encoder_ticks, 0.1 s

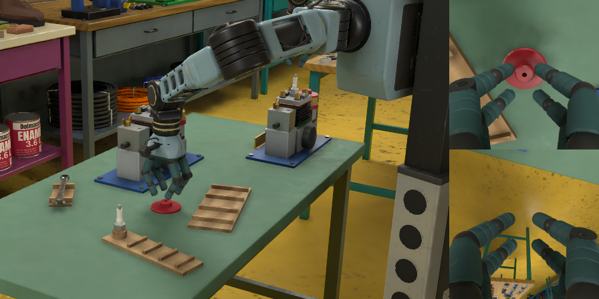R joints 96 43 -97 92 78 -92 16, 548 -246 220, 16 -25 -96, 84 54 0, 19, tips 19 -18 131, 19 17 131, -19 17 131, -19 -17 131. L joints 91 100 -121 114 -103 63 31, 312 459 46, 0 0 -100, 97 25 0, 22, tips 19 19 131, 19 -19 131, -19 -19 131, -19 19 131. Torso joints 717. Base. Camera -837 1414 648, 67 -67 -32, -69 -72 3
3139,2536,948,3095,2931,1000,2234,19,19,-18,131,19,17,131,-19,17,131,-19,-17,131,3087,3190,674,3345,875,2770,2403,22,19,19,131,19,-19,131,-19,-19,131,-19,19,131,717,0,0,2048

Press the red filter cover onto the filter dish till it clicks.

3139,2536,948,3095,2931,1000,2234,18,19,-18,131,19,17,131,-19,17,131,-19,-17,131,3087,3189,669,3345,872,2764,2405,22,19,19,131,19,-19,131,-19,-19,132,-19,19,132,717,0,0,2048
